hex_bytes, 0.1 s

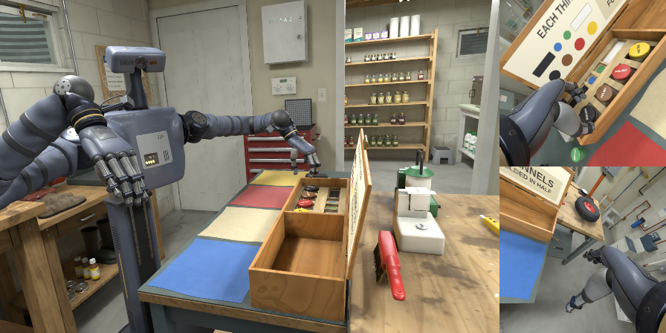R -261 185 589, 0 100 0, 78 0 -62, 96, tips 15 -12 123, 21 106 124, 4 106 125, -13 107 122, -28 104 102. L 179 320 1114, 0 100 0, -78 0 63, 53, tips 15 -13 125, 24 -80 125, 7 -81 125, -10 -40 66, -21 -39 60. Base. Camera 432, -2 25 97, 100 7 0

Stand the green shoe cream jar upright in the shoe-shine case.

8008008008008008000008008008008008008008008008008008008008008008007428558087F57FA78C72C800800800800800800800800800800800800800800800800800800
